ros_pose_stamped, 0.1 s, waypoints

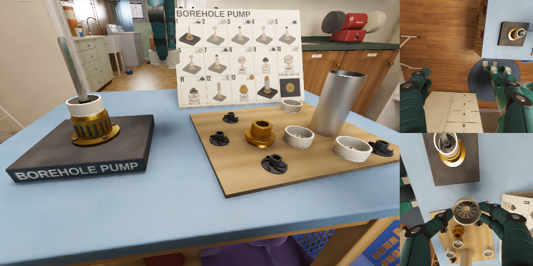R 529 6 182, 0 0 -100, 100 -5 0, 45, tips 0 -32 145, 12 31 147, -12 30 146. L 342 508 493, 0 0 -100, 0 -100 0, 126, tips 0 75 145, 12 -74 147, -12 -74 147. Base. Head -8 31. Camera 190 -12 208, 85 -11 -52, -13 -99 0
right_pose: {position: {x: 0.5292, y: 0.0062, z: 0.1823}, orientation: {x: -0.725, y: -0.688, z: 0.000, w: 0.003}}
right_gripper: {position: 0.0451}
right_thumb: {thumb_x: 0.0000, thumb_y: -0.0318, thumb_z: 0.1453}
right_index: {index_x: 0.0115, index_y: 0.0306, index_z: 0.1465}
right_middle: {middle_x: -0.0115, middle_y: 0.0302, middle_z: 0.1465}
left_pose: {position: {x: 0.3417, y: 0.5084, z: 0.4926}, orientation: {x: 1.000, y: 0.000, z: 0.000, w: 0.002}}
left_gripper: {position: 0.1261}
left_thumb: {thumb_x: 0.0000, thumb_y: 0.0751, thumb_z: 0.1454}
left_index: {index_x: 0.0115, index_y: -0.0741, index_z: 0.1465}
left_middle: {middle_x: -0.0115, middle_y: -0.0741, middle_z: 0.1465}
base: {forward: 0.0000, left: 0.0000, turn_left: 0.000}
head: {pan: -0.133, tilt: 0.542}

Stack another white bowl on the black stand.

right_pose: {position: {x: 0.5148, y: 0.0576, z: 0.2093}, orientation: {x: -0.719, y: -0.695, z: -0.003, w: 0.006}}
right_gripper: {position: 0.0308}
right_thumb: {thumb_x: 0.0000, thumb_y: -0.0211, thumb_z: 0.1423}
right_index: {index_x: 0.0115, index_y: 0.0212, index_z: 0.1446}
right_middle: {middle_x: -0.0115, middle_y: 0.0208, middle_z: 0.1447}
left_pose: {position: {x: 0.3419, y: 0.5083, z: 0.4926}, orientation: {x: 1.000, y: 0.000, z: 0.000, w: 0.000}}
base: {forward: -0.0010, left: 0.0007, turn_left: -0.001}
head: {pan: -0.129, tilt: 0.540}
